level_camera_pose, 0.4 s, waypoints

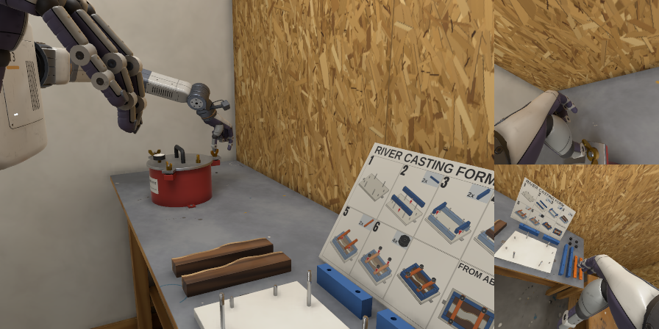R -155 39 326, 0 100 0, 99 0 12, 96, tips 15 -12 123, 21 106 124, 4 106 125, -13 107 122, -28 104 102. L -93 299 1447, 0 100 0, -58 -1 -81, 40, tips 7 -8 124, 15 -81 125, 6 -43 74, -10 -40 66, -22 -39 60. Camera 450, 0 24 97, 100 2 0
R461510331500600500599500512096t500500500i500500500m500500500r500500500l500500500 L477575612500600500442499419040t500500500i500500500m500500500r500500500l500500500

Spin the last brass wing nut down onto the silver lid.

L475570612500600500442500419031t510491501r500500499
